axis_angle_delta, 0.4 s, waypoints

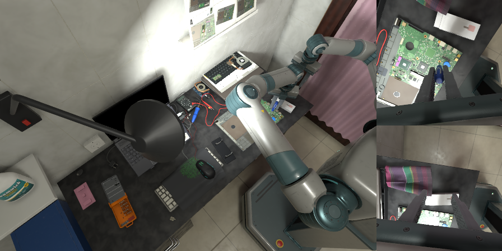R 497 -347 147, 0 0 -100, -100 1 0, 60. L 476 -161 115, 0 0 -100, -82 -57 0, 19. Base. Camera 252 577 1131, 39 -27 -88, -65 -76 -5

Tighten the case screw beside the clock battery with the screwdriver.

right position: 0.0 0.0 0.0
left position: -0.2 -0.1 -0.2; rotation: 0.00 0.00 -1.00 59.0; gripper: 0.0
base: 0.0 0.0 0.0
